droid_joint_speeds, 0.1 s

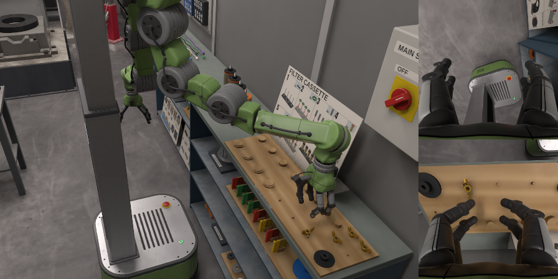R joints 50 17 47 30 141 117 1, 419 -596 835, -1 1 -100, 0 100 1, 44, tips 18 -30 147, 18 30 147, -18 30 147, -18 -30 147. L joints 92 -12 -5 95 28 -92 94, 74 432 607, 0 0 -100, 93 -36 0, 126, tips 18 74 147, 18 -74 147, -18 -74 147, -18 74 147. Torso joints 711. Base. Camera -184 -1226 1622, 31 76 -57, 93 -36 3

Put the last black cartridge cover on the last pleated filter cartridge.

[0.14, 0.49, -0.47, -0.22, 0.15, -0.29, 0.01, 0.65, 0.000, 0.000, 0.000, 0.000, 0.000, 0.000, 0.000, 0.000, 0.000, 0.000, 0.000, 0.000, 0.00, 0.00, 0.00, 0.00, 0.00, 0.00, 0.00, 0.00, 0.000, 0.000, 0.000, 0.000, 0.000, 0.000, 0.000, 0.000, 0.000, 0.000, 0.000, 0.000, 0.000, 0.000, 0.000, 0.00]
